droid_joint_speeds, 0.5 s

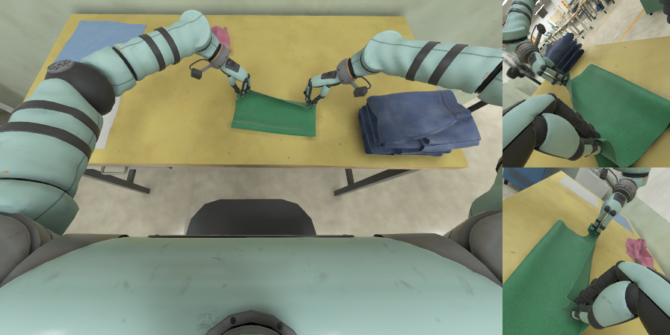R joints 75 67 -83 90 136 -49 -31, 515 -201 862, -14 7 -99, 42 91 1, 0, tips 13 33 105, 18 44 106, 3 43 106. L joints 77 34 -69 61 138 -74 -50, 554 33 862, -2 -7 -100, 18 98 -8, 0, tips 11 -31 106, 18 -42 105, 4 -42 107. Torso joints 231. Base. Head 0 63. Camera 126 -1 1327, 32 0 -95, 0 -100 0

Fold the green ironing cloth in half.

[-0.01, 0.01, 0.00, 0.02, -0.02, 0.02, 0.01, 1.00, 0.000, 0.000, 0.000, 0.000, 0.000, 0.000, 0.000, 0.000, 0.000, -0.01, 0.00, 0.00, -0.01, 0.00, 0.00, -0.01, 1.00, 0.000, 0.000, 0.000, 0.000, 0.000, 0.000, 0.000, 0.000, 0.000, 0.000, 0.000, 0.000, 0.000, 0.00, 0.00]
